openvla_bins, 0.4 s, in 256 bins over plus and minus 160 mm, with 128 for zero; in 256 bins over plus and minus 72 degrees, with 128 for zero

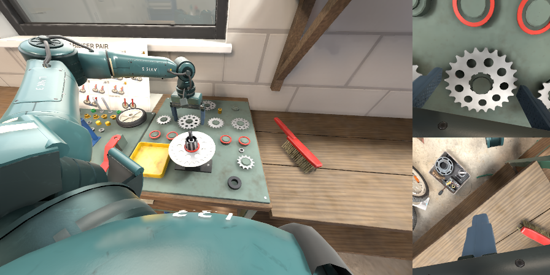R 406 104 174, 0 71 71, -84 -39 39, 0. L -74 -77 598, 0 71 71, -98 -15 14, 110. Base. Head 33 45. Camera 391, 0 -71 -71

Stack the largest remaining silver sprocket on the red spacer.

128 128 128 128 128 128 0 128 128 128 128 128 128 203 128 128 128 128 128
